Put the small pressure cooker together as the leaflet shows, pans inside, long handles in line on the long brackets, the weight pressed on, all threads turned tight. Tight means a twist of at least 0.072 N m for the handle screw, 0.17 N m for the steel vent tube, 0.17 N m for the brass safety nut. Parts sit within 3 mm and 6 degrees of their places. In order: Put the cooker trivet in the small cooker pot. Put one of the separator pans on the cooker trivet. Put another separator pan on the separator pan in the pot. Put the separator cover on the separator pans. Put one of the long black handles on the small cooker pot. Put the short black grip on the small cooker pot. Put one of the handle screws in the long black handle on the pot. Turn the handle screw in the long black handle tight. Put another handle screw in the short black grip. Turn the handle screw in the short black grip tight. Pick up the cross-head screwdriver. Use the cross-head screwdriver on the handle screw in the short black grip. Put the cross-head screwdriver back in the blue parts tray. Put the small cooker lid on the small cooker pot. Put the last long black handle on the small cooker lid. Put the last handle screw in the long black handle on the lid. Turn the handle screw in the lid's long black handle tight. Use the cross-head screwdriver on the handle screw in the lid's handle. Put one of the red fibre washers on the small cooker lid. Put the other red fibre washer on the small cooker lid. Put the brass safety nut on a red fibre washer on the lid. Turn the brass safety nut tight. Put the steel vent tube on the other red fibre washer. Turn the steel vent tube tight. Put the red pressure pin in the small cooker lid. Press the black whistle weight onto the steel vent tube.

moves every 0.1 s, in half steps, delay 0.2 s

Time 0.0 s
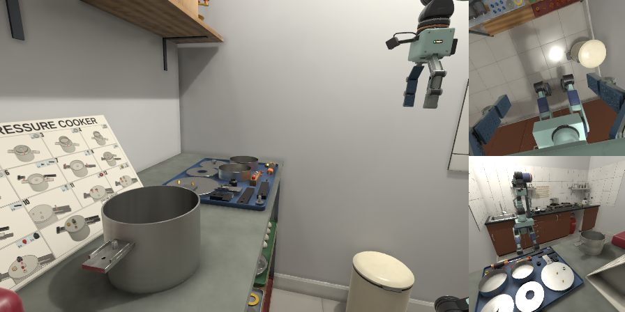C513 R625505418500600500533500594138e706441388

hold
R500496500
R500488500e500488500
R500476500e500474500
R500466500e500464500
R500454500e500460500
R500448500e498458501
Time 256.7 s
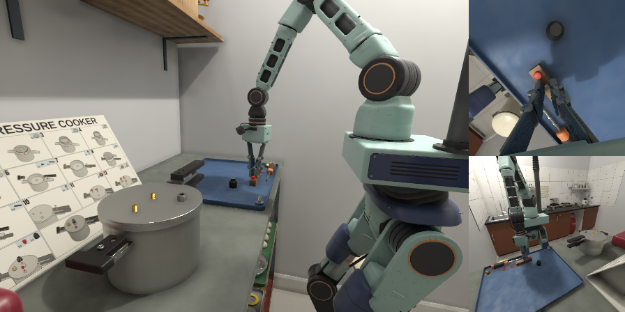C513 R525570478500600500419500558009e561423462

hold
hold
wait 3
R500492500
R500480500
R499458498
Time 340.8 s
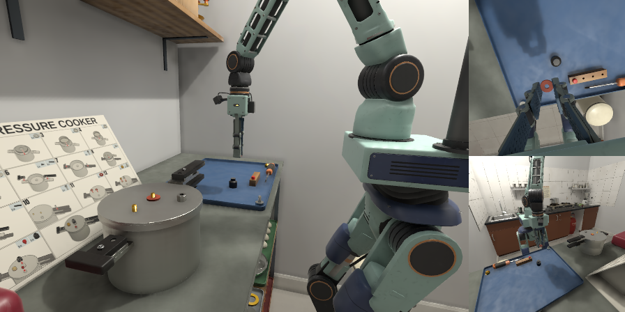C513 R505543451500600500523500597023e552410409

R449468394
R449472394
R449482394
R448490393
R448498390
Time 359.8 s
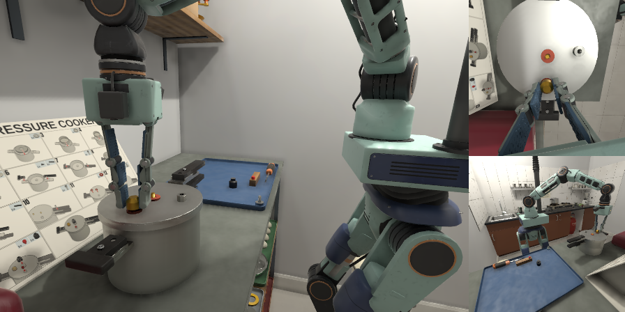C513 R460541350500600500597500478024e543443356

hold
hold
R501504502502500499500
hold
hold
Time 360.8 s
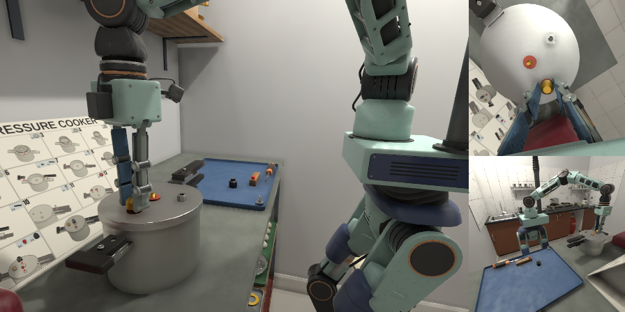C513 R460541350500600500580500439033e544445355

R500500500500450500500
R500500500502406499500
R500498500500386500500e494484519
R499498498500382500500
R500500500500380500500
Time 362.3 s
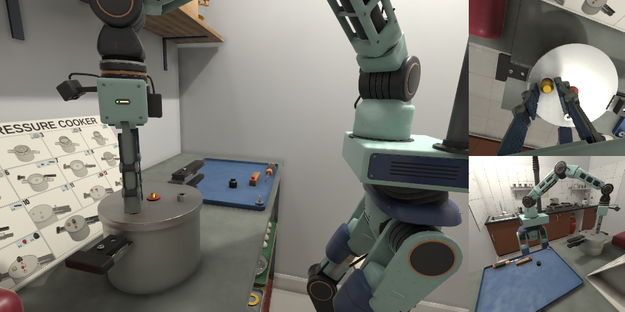C513 R461541350500600500451500587033e537435373

R499500498500384500500
R502500499500384500500e490498521
R500500500500382500500
R502500499500382500500
R500500500500384500500
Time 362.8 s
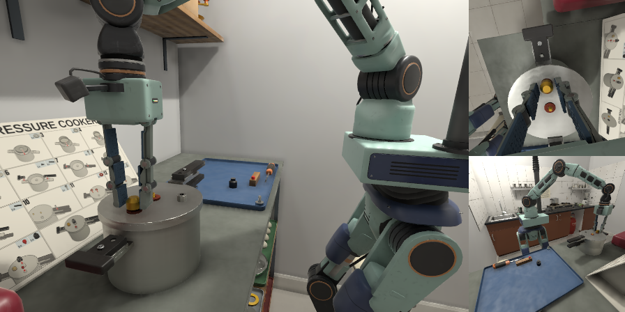C513 R460541350500600500400500493033e533434381

R500500500500384500500
R500500500500382500500
R500500500500384500500e488502525
R500500500500392500467
R500500500500432500500
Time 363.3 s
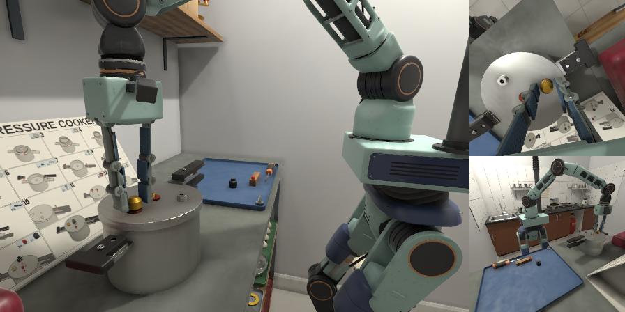C513 R460540349500600500464500407033e530435388

hold
hold
hold
hold
hold
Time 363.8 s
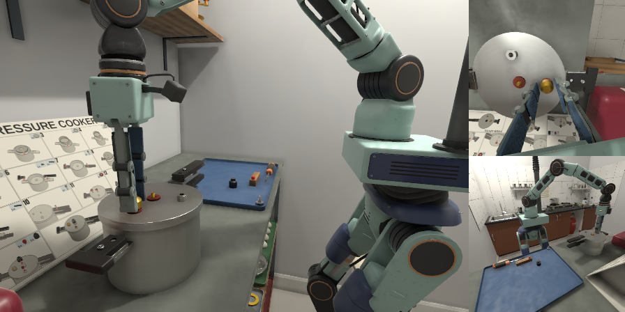C513 R460541350500600500504500400033e529435391

hold
R500500500500508500500
R500500500499550498500
R500500500500594500500
R500500500500614500500
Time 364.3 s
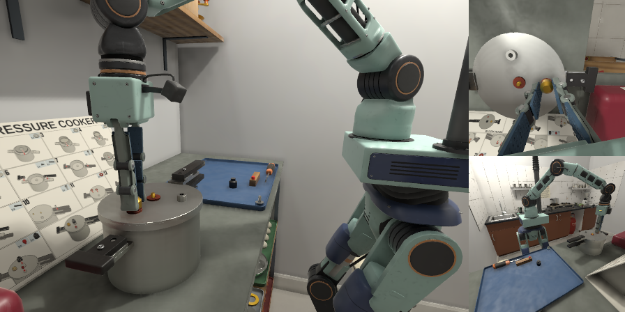C513 R460541350500600500497500400024e529435390

R500502500500618500500e516496467
R500502500500620500500
R500502500500620500500
R500502500500618500500
R500502500502618499500
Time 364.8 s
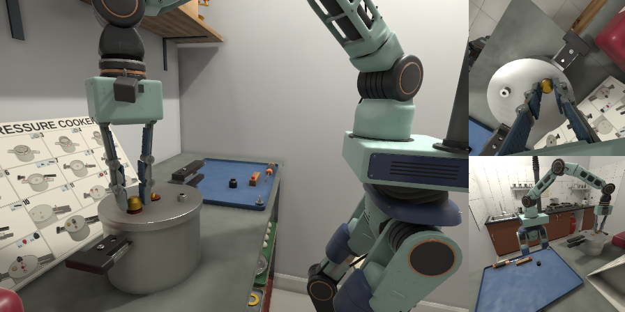C513 R460541350500600500410500456024e533434382

R500502500502616499500
R500502500500616500500e516504467
R500502500500620500500
R500502500502618499500
R500502500502618499500
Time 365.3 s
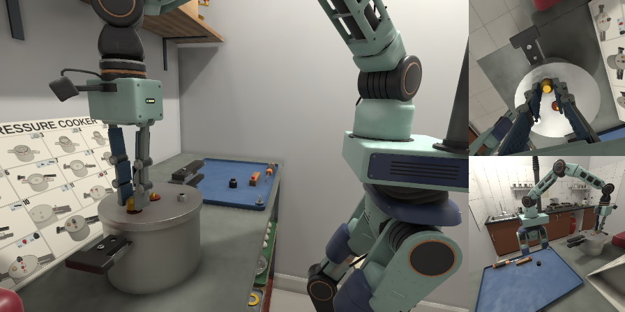C513 R460541350500600499422500562024e536435374

R500502500500618500500
R500502500500618500500
R500502500500616500500
R500502500500616500500e513514466
R500502500500618500500
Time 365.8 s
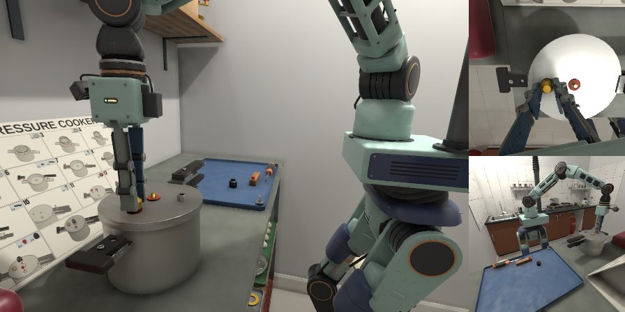C513 R460541350500600500523500597024e539437367

R500502500500616500500
R500502500500618500500
R500502500500618500500
R500502500500618500500
R500502500502620499500e510524469
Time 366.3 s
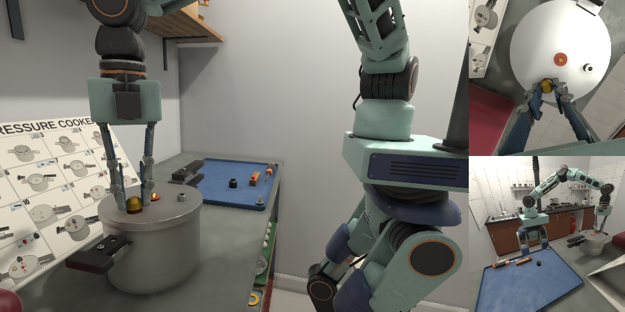C513 R460541350500600499599500511024e542441360

R500502500502610499500
R500502500500568500500
hold
hold
hold
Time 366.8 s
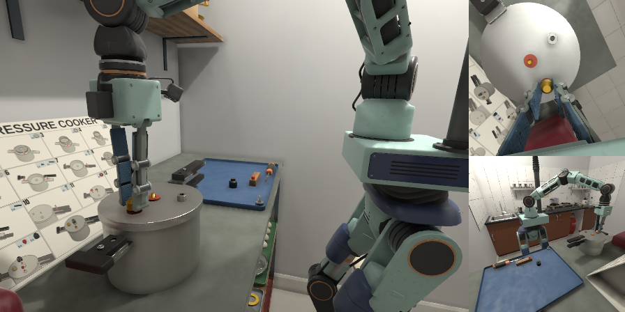C513 R460541350500600499580500439024e544444354

R500502500500500500510
R500502500502500499509
hold
hold
R499500503498474501500
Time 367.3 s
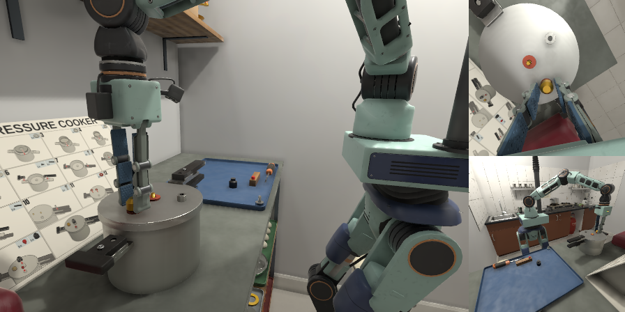C513 R460541350500600500580500439033e544445354

R500500500498426501500
R500498500500392500500
R500498500500384500500
R500500500500382500500e493486522
R500500500500380500500
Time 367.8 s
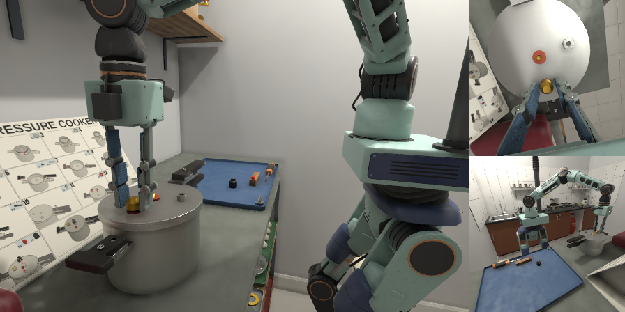C513 R460541350500600500600500494033e542441359

R499500498500382500500
R498498501500384500500
R500498500500384500500
R500500500500382500500
R500500500500380500500e489492522
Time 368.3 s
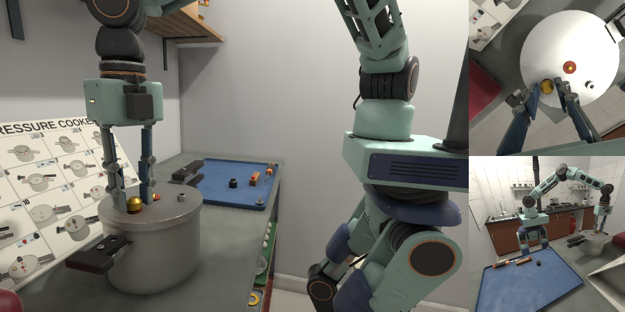C513 R460541350500600500548500587033e540437366

R500500500500384500500
R502500499500384500500
R500500500500384500500
R498500501500382500500
R500500500500382500500
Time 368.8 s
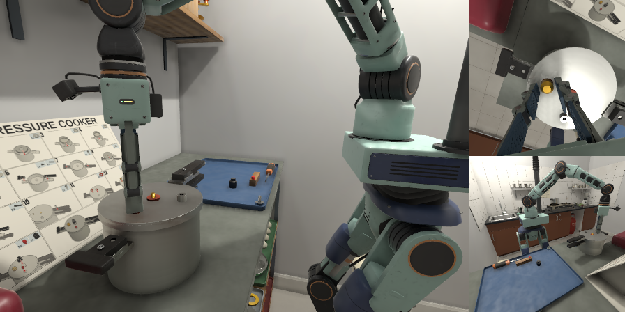C513 R460541350500600500433500574033e536435374

R500500500500384500500e489498522
R500500500500384500500
R502500499500382500500
R500498500500384500500
R500500500500384500500
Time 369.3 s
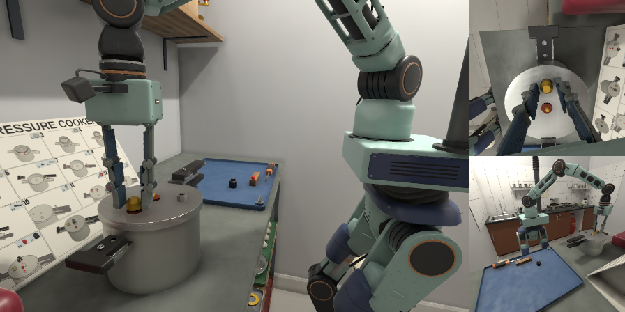C513 R460541349500600500402500482033e533434381

R500500500500382500500
R500500500500382500500
R500500500500382500500e489504522
R500500500500408500467
R500500500500456500500
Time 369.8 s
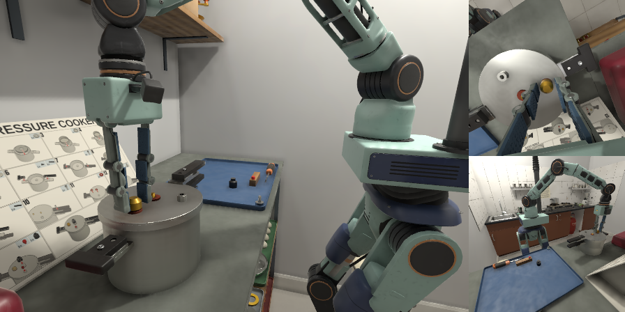C513 R460541350500600500484500401033e529435389

hold
hold
hold
hold
R500500500500526500500
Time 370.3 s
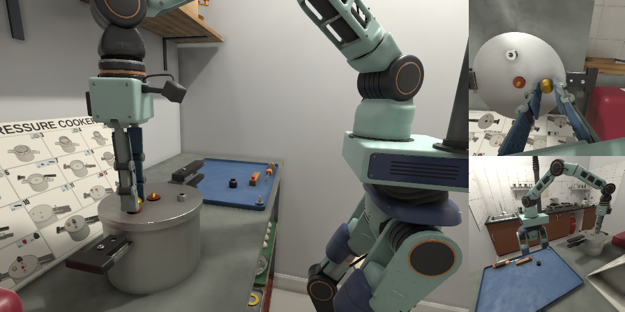C513 R460541349500600500504500400024e529435390

R500500500500574500500
R500502500500608500500
R500502500500618500500
R500502500500618500500
R500502500500616500500e516498467
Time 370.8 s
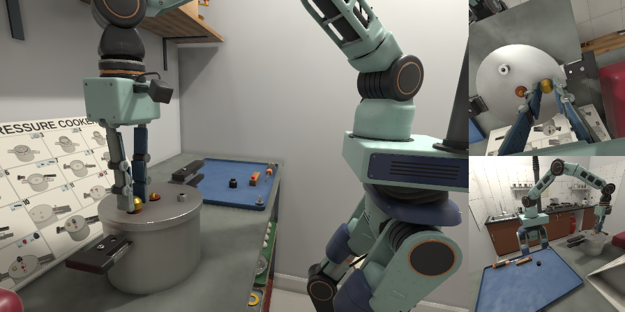C513 R460541350500600500447500415024e531434386

R500502500500618500500
R500502500500616500500
R500502500500620500500
R500502500502618499500
R500502500502618499500
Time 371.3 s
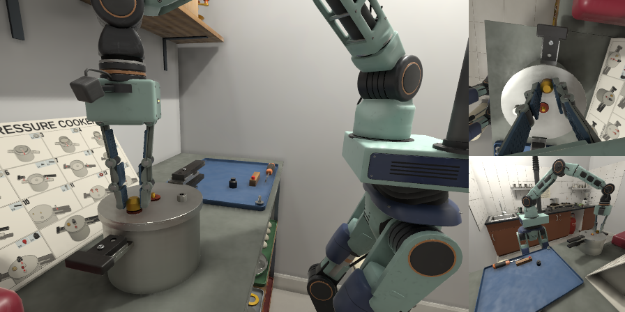C513 R460541350500600499401500511024e534434378

R500502500500618500500
R500502500500618500500e515508465
R500502500502616499500
R500502500502618499500
R500502500500620500500
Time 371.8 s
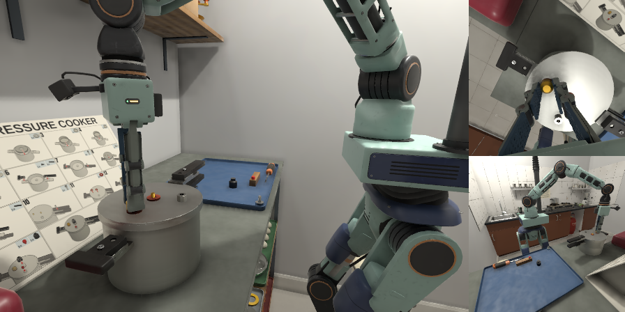C513 R460541350500600500477500597024e538436370

R500502500501618502500
R500502500501618502500
R500502500500616500500e513516469
R500502500500618500500
R500504500500618500500
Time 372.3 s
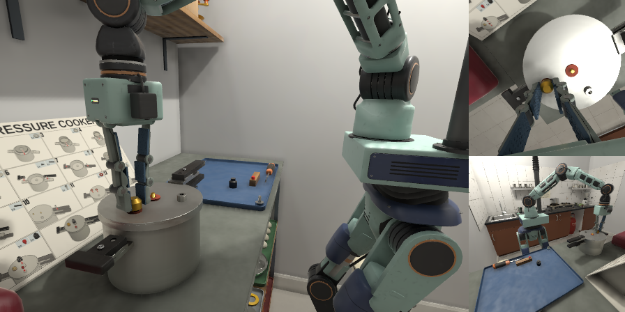C513 R460541350500600500578500562024e541439363

R500504500500618500500
R500504500500618500500
R500504500502618499500e511524470
R500504500502592499500
R500502500502544499500
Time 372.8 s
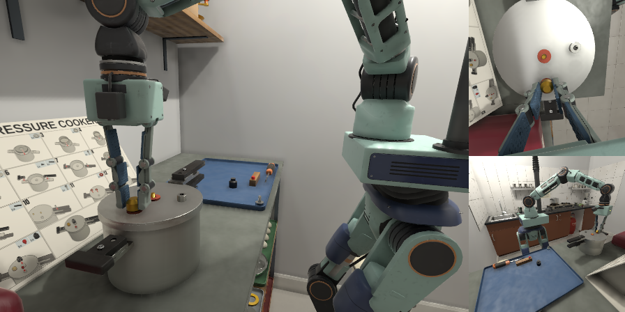C513 R460541350500600499594500467024e544444356

R500502500500512500500
hold
hold
R500502500500498500510
R500502500500498500509
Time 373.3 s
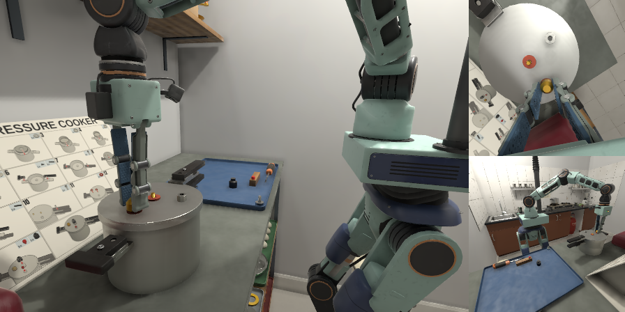C513 R460541350500600500579500439024e544445354

hold
hold
R500500500500474500500
R500500500500426500500
R498500501500392500500
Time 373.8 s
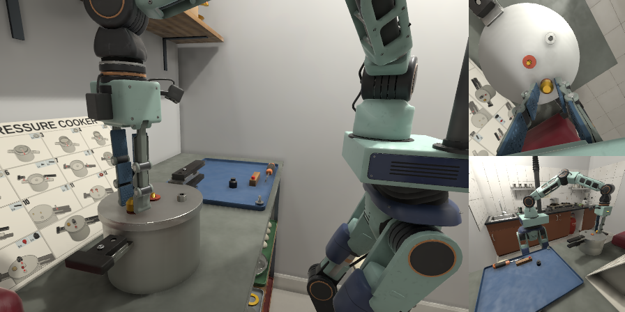C513 R460541350500600500581500442033e544445355

R498500501500384500500
R500498500500382500500e493484522
R500498500500384500500
R502500499500382500500
R500500500500382500500
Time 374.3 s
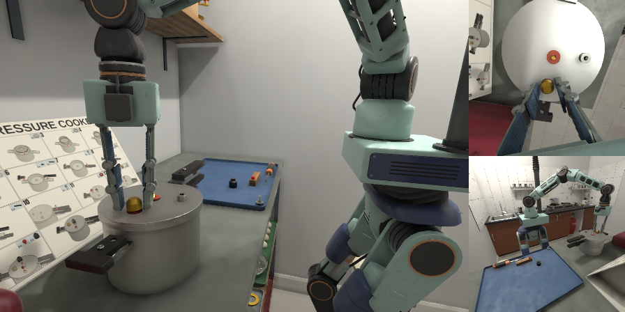C513 R460541350500600500592500539033e541440361

R500500500500380500500
R500500500500382500500
R500500500500382500500e489492522
R500498500500382500500
R500500500500384500500
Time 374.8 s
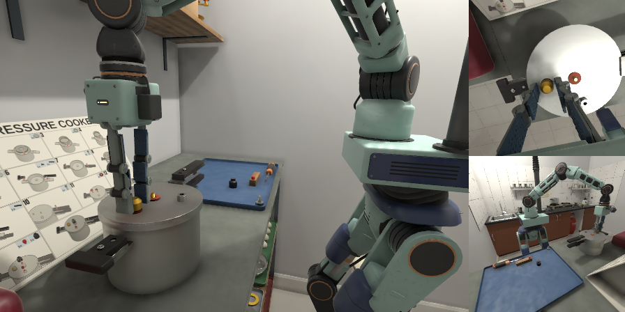C513 R460541350500600500504500600033e538436369

R498500501502384499500
R500500500502382499500
R500500500500382500500
R500498500499382498500e489496527
R500498500499382498500
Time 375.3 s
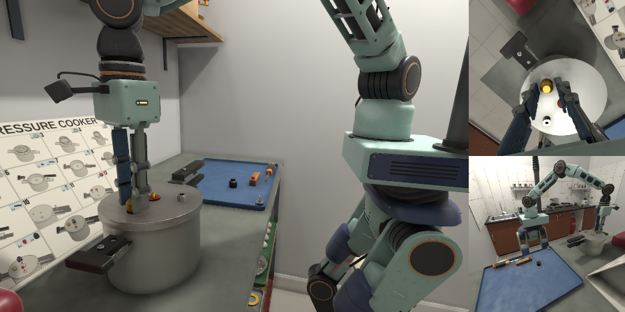C513 R460541350500600500407499538033e535434377

R502502499500384500500
R500502500500382500500
R500500500500382500500
R500500500500382500500
R500500500500382500500e490502524
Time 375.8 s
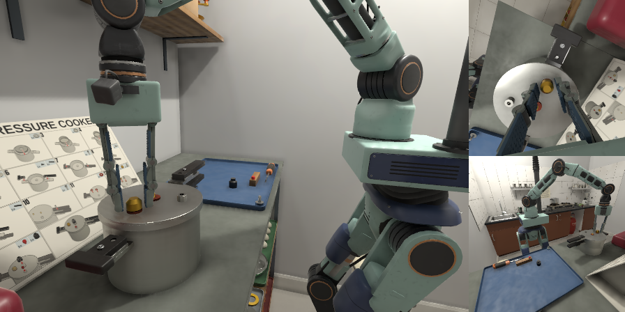C513 R460541350500600500419500441033e531434385

R500500500500382500500
R500500500500410500467
R500498500499456498500
hold
R500500500
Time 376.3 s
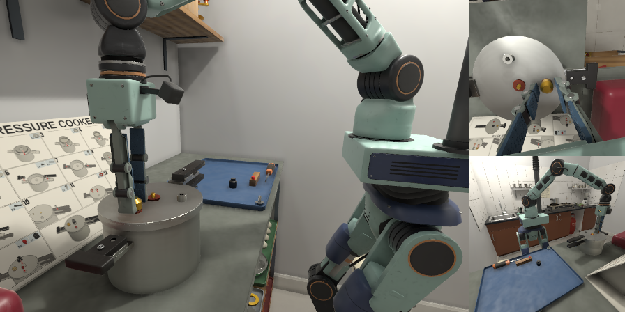C513 R460541350500600500504500400025e528435390

hold
hold
R500500500500526500500
R500502500500574500500
R500502500500608500500
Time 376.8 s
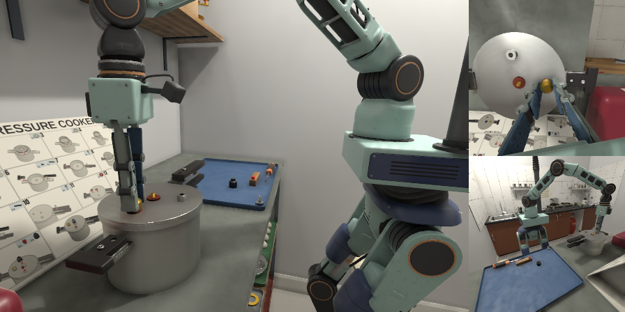C513 R460541350500600500501500400024e529435390

R500502500500618500500e517494469
R500502500501618502500
R500502500501616502500
R500502500500616500500
R500502500500616500500
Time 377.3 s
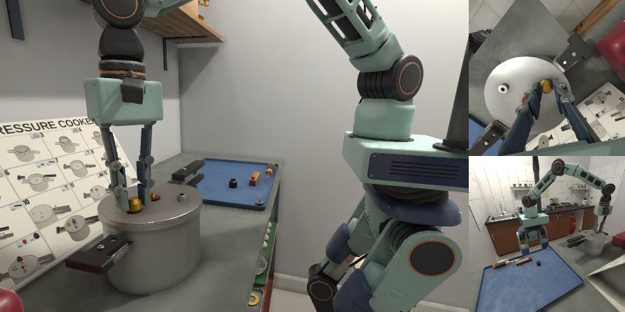C513 R460541350500600500415500447024e532434382

R500502500500616500500
R500502500500618500500e513506466
R500504500502618499500
R500504500502618499500
R500504500500618500500
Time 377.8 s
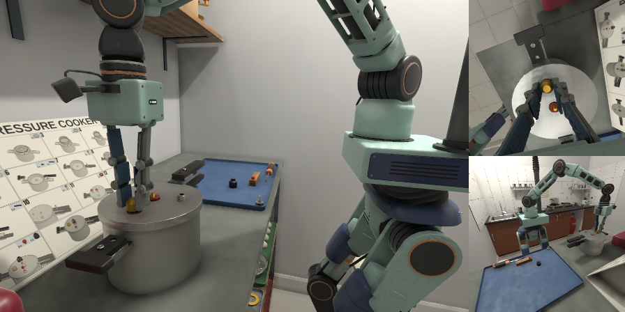C513 R460541350500600500422500562024e536435375

R500504500500618500500
R500504500500618500500
R500504500500618500500e513512466
R500504500500616500500
R500504500500618500500
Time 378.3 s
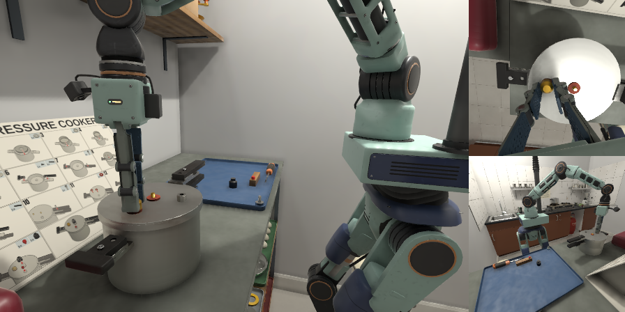C513 R460541350500600500512500599024e539437367

R500504500500618500500
R500504500500618500500
R500504500500616500500e513518469
R500504500500616500500
R500504500501616502500
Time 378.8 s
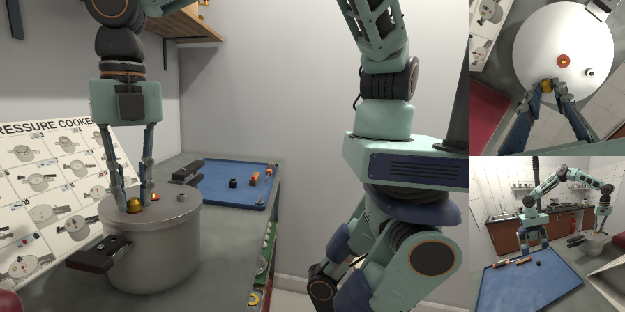C513 R460541350500600500595500532024e542441359

R500504500501618502500
R500504500500590500500
R500504500500544500500
hold
hold
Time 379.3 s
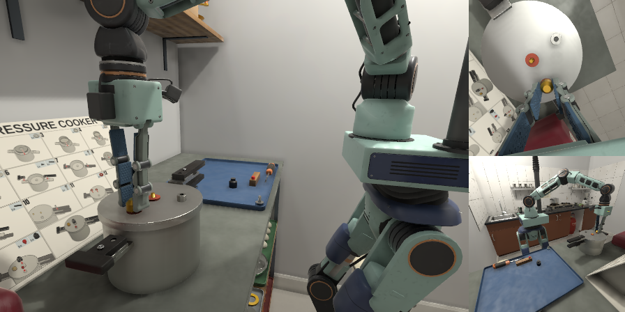C513 R460541350500600499580500441024e544444355

R500504500502498499510
R500504500502498499509
hold
hold
R501500502500492500500
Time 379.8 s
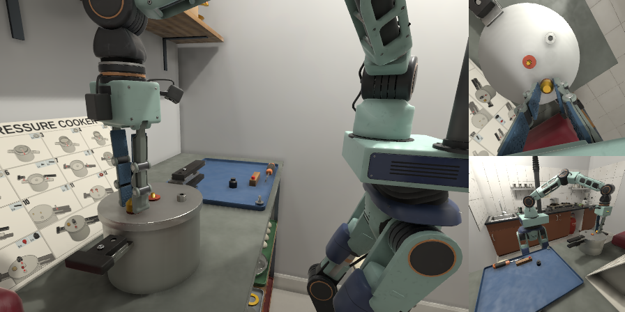C513 R460542350500600500579500439033e544445354

R500500500500452500500
R500498500500410500500e497488514
R500498500500392500500
R500500500500386500500
R500500500500386500500
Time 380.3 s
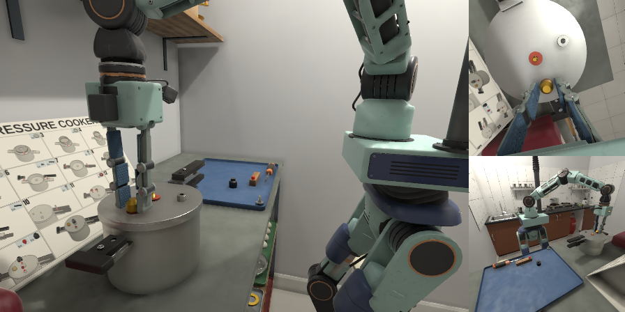C513 R460542350500600500600500491033e543443357

R498500501500388500500
R500500500499388498500e490488524
R500500500499386498500
R500498500500386500500
R500498500500388500500
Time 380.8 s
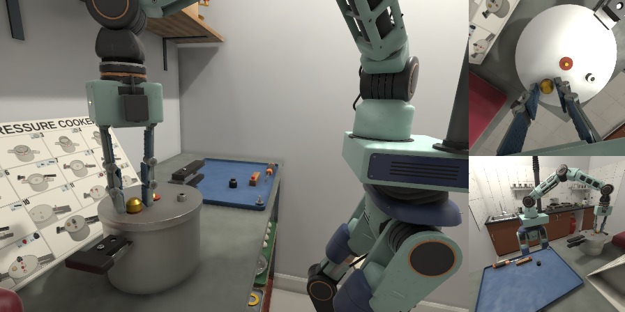C513 R460542350500600500556500583033e540439364

R500500500500390500500
R499500498500386500500
R500500500500388500500e490494521
R500500500500390500500
R500500500500390500500
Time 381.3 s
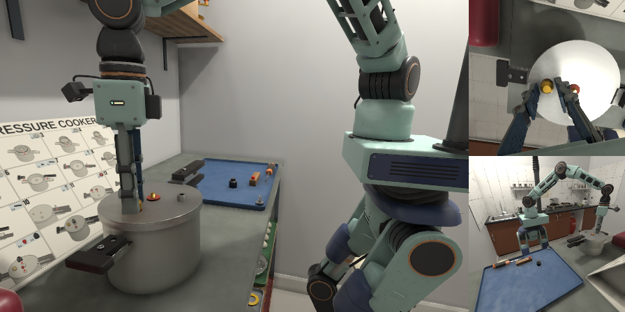C513 R460541350500600500463500593033e537436372

R500498500500388500500
R500500500500386500500
R500500500500388500500
R500500500500388500500
R500500500500388500500e490500521
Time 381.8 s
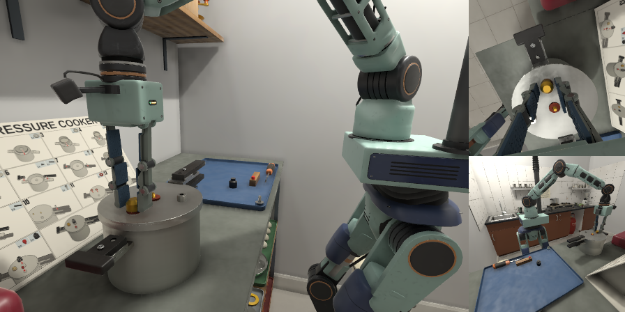C513 R460541350500600500401500512033e534434380

R500500500500388500500
R500500500500398500467
R501500502500434500500
hold
hold
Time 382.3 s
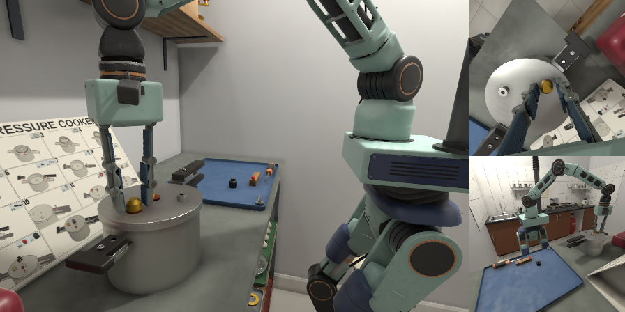C513 R460541350500600500436500423031e531434386

R500500500
hold
R500500500500508500500
R500502500500544500500
R500502500500584500500
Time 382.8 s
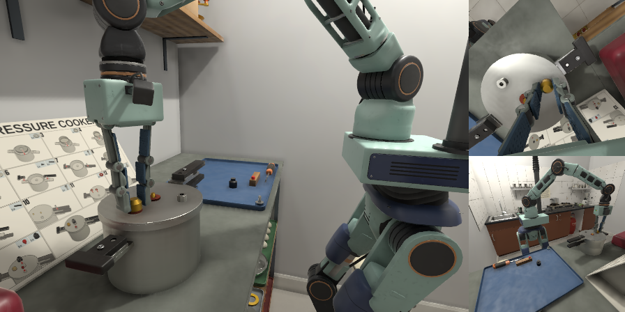C513 R460541350500600500437500422024e531434385

R500502500500604500500
R500502500500606500500
R500502500500608500500e513502469
R500502500500608500500
R500502500500606500500
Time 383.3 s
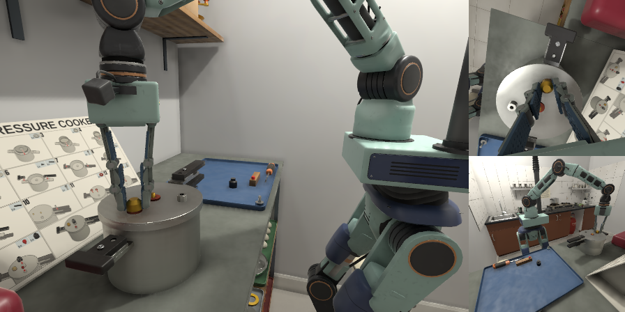C513 R460541350500600500400500503024e534434379

R500502500500606500500
R500502500500606500500
R499502498500606500500
R500504500500604500500e510510469
R498504501500606500500
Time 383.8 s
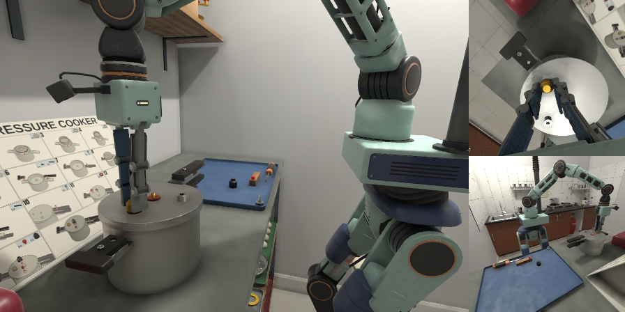C513 R460541350500600500441500581024e537435373

R498504501500608500500
R498506501500606500500
R500506500500604500500
R500508500500604500500e509516472
R498508501500582500500e507516475
